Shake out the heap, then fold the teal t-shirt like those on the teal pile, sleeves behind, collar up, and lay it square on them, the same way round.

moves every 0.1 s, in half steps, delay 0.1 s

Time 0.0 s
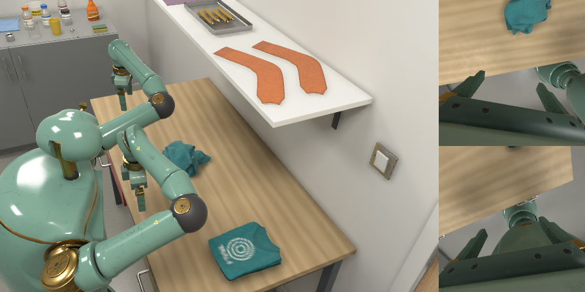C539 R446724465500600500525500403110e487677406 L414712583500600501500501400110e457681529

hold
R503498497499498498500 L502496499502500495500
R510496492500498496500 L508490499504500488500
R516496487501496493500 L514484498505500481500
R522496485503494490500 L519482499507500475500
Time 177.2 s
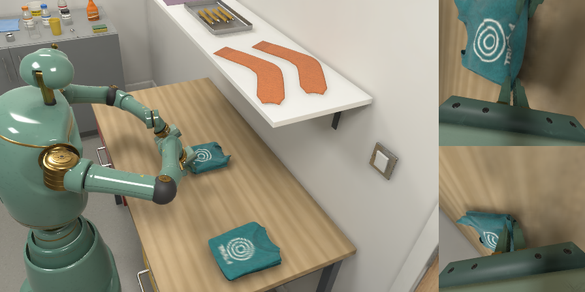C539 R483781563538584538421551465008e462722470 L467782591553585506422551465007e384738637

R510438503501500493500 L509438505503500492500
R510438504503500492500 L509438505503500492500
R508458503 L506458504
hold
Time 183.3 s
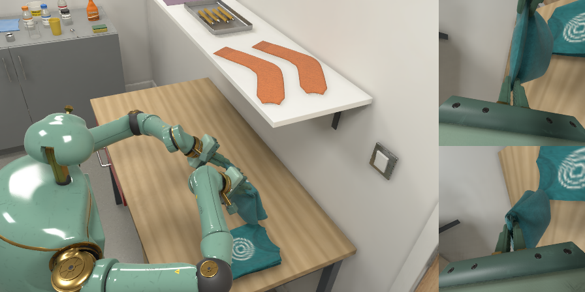C539 R532721470563561548444579475008e502693374 L516721499578561517444579475007e430712547

B499454500
B500460500
B500466500
B499472500
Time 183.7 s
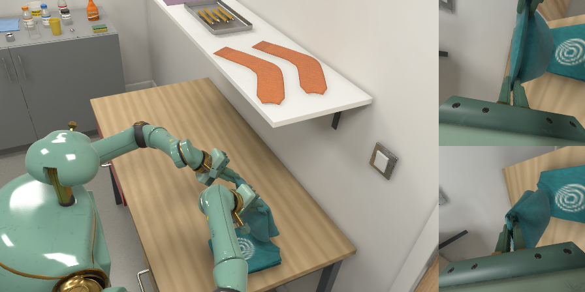C539 R539721453563560549444579475008e510693356 L523721482577561517444579475007e438712529

B499479500
B500487500
hold
hold
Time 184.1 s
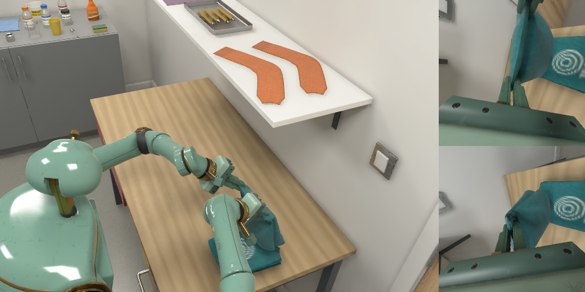C539 R542721446563560549444579475008e513693347 L526721475577561517444579475007e442712520

hold
hold
hold
hold
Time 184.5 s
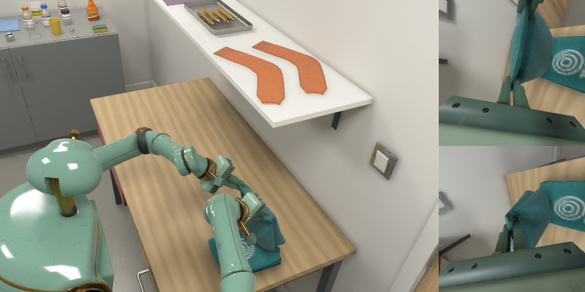C539 R542721446563561548444579475008e514693347 L526721475578561517444579475007e442712520

hold
hold
hold
hold
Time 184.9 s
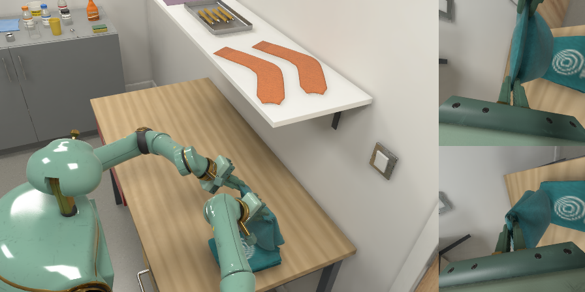C539 R542721446563561548444579475008e514693347 L526721475578561517444579475007e442712520

hold
hold
hold
hold
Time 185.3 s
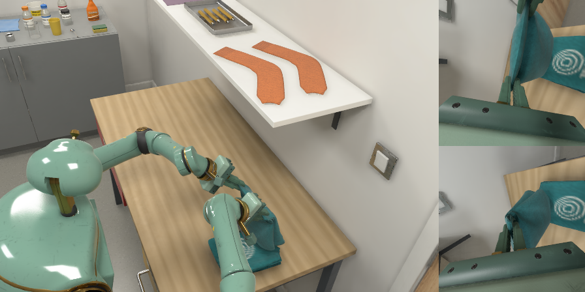C539 R542721446563561548444579475008e514693347 L526721475578561517444579475007e442712520

hold
R518502508 L518502508
R540508518501498497500 L539506516501498497500
R558512526503498497500 L555512525503498497500
R563514528502498495500 L561512527502498495500
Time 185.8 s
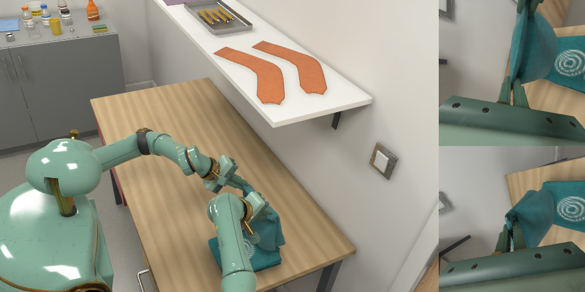C539 R546721448563560549444579475008e514695349 L530722477578560518444579475007e443713519

R561510527502498495500 L555510525502498495500
R548510523 L545510521
R521518509502498499500 L518518508
R494530496 L492528497500500500500
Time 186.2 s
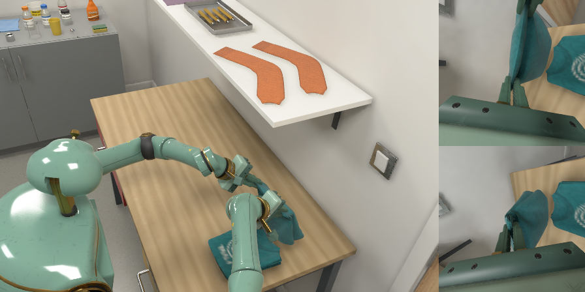C539 R558724453564559550446580475008e514699354 L541725482579559520446580475007e446715516

R475542486501500502500 L474542489499498503500
R465552484497500503500 L467552483498498505500
R464554480496500506500 L465554482496500506500
R462550481495500509500 L462550481495500509500
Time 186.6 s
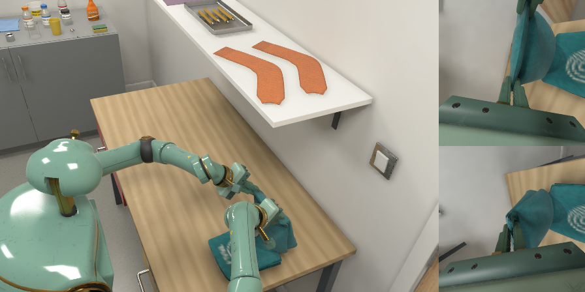C539 R555733452563560550445579474008e515703351 L538733480577560520445579474007e444720517

R462546481496500510500 L462546481496500510500
R461546479496500510500 L462546481496500510500
R461548479496500510500 L462548481496500510500
R462546481495500509500 L462546481495500509500
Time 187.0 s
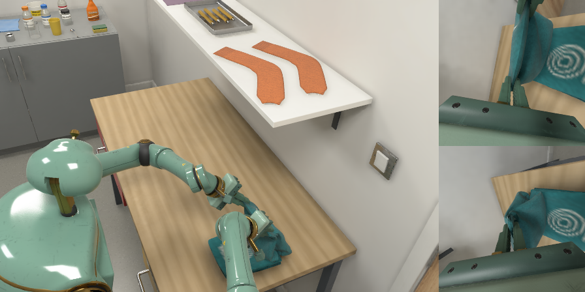C539 R547743448558565548440575472008e515707348 L530744476573566517440574472007e441724518

R462546481495500509500 L462546481496500510500
R461546479496500510500 L462546481496500510500
R462542481494500511500 L462542481494500511500
R463538483493500514500 L464538480495500513500
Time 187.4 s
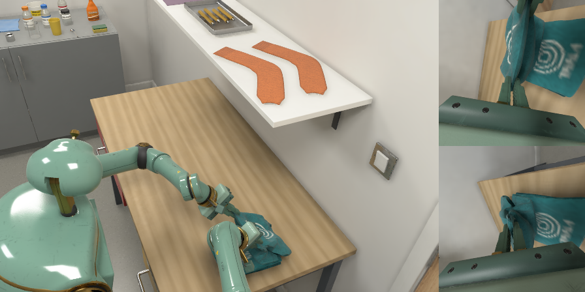C539 R539753444554571546435569470008e514710346 L522754473568571515435569469007e439729519

R467534483495500513500 L467534483495500513500
R472530483494500511500 L472532485496500510500
R477526486495500509500 L476526488496500510500
R479518491496500506500 L481518490497500508500
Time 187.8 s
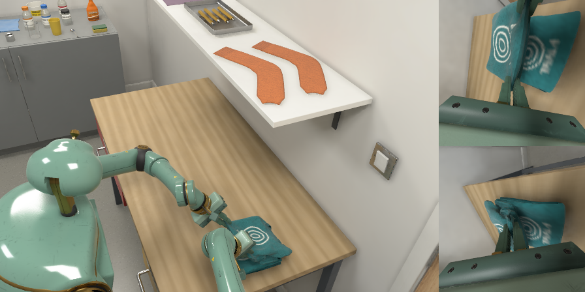C539 R533761440547577543429562467008e514713344 L516761469562577512429562467007e438731519

R489510494498500505500 L487510495498500505500
hold
R500500500
hold
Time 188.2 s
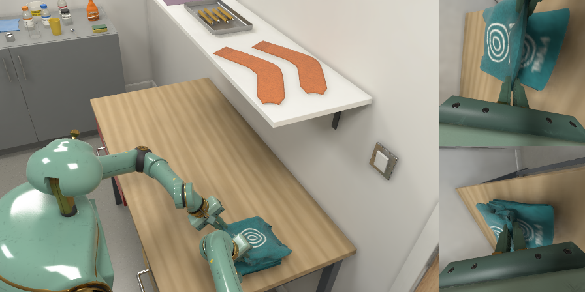C539 R530763439544579542427559466008e514713344 L513764468559580511427559466007e437732519

hold
hold
R494504496499500503500 L495504498499500503500
R488510492497500503500 L489510494498500505500
R483516490496500506500 L484516492496500506500
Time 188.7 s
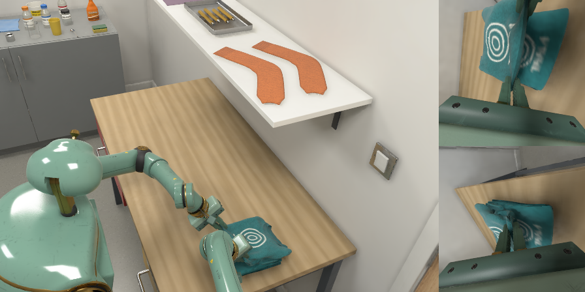C539 R530764439544580542426558466008e514714344 L512765468558581510426558465007e437732519

R478520489497500508500 L480520489496500506500
R478524489495500509500 L479524491497500508500
R481524490495500509500 L481524490497500508500
R486520493497500508500 L484522493497500508500
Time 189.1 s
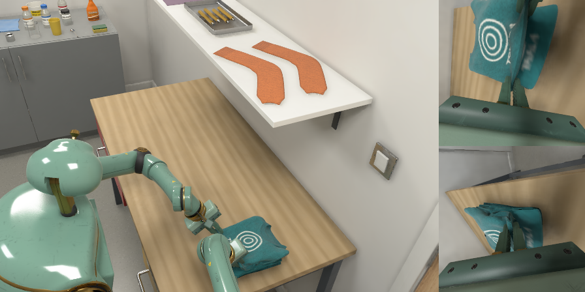C539 R526769437540583539423553464008e514715343 L509769466554584508423553464007e436734519

R490516496498500505500 L489516494497500508500
R494508496 L494508496
R497504497499500503500
R497500499
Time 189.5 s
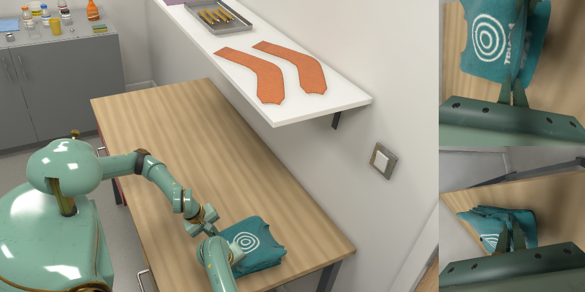C539 R524772436537585538422551463008e514717343 L507772465551586507421550463007e436735518

hold
L498500501
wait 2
R495500498 L495498498
R492500497 L492498497
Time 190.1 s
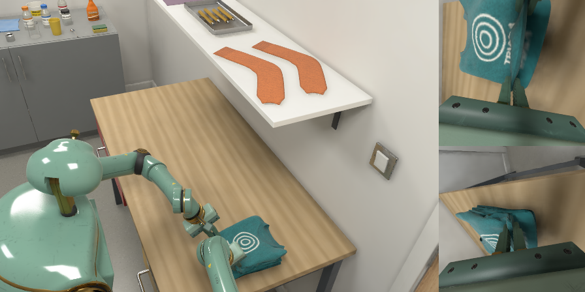C539 R524772436537585538422550463008e514717343 L507772465551586507421550463007e436735518

R490500496499500503500 L490498497499500503500
R490500496 L488500498
R488500496497500503500 L488498496499500503500
R488500496 L487498495499500503500
